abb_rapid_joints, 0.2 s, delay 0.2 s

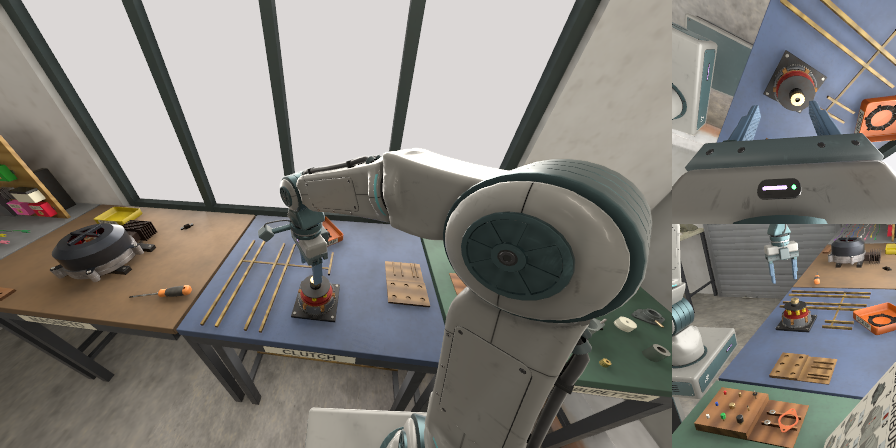R joints 12 8 51 108 -7 67 -79, 398 231 186, 0 -1 -100, 86 50 0, 70. Torso joints 391. Base. Camera 10 153 617, 80 3 -60, 4 -100 0
MoveAbsJ [11.7,8.3,50.6,108.3,-7.4,66.7,-78.7], vmax, fine, tool0;
g_MoveTo 70.4;
Set_torso [391.2];
Set_base [0.0,0.0,0.0];

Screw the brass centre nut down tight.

MoveAbsJ [12.5,4.7,51.1,108.4,-4.2,69.0,-80.2], vmax, fine, tool0;
Set_base [-0.1,0.0,0.0];
